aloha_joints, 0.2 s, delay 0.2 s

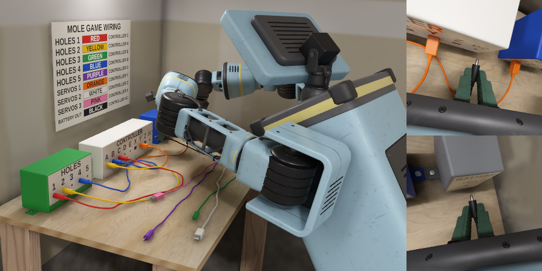R joints 139 25 -117 59 79 -67 17, 764 -310 59, 48 -32 -81, 24 -85 48, 12. L joints 132 -3 -95 55 -99 72 -99, 688 -58 61, 43 -10 -90, 30 -92 25, 12. Torso joints 316. Base. Camera -252 996 506, 56 -77 -30, -80 -60 6
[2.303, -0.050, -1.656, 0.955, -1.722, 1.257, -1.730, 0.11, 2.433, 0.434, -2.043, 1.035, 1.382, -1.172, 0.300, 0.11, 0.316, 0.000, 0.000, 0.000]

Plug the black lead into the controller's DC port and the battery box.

[2.296, -0.046, -1.657, 0.956, -1.724, 1.245, -1.752, 0.00, 2.425, 0.434, -2.040, 1.034, 1.378, -1.158, 0.283, 0.00, 0.316, 0.000, 0.000, 0.000]
